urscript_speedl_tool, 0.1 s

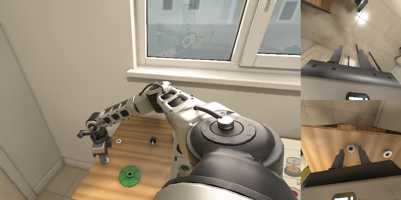R -214 553 439, 0 100 0, -10 0 99, 41. L -392 238 -166, 0 100 0, 4 0 -100, 49. Base. Head -62 29. Camera 1376, 0 49 87, 100 0 0

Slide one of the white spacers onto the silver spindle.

speedl(in_tool([0.000, 0.005, 0.050, 0.00, 0.00, 0.00]), a=5) # right
rq_move(160) # right
speedl(in_tool([0.000, 0.000, 0.000, 0.00, 0.00, 0.00]), a=5) # left
rq_move(142) # left
set_base([0.000, 0.000, 0.00])
set_head([0.00, 0.00])
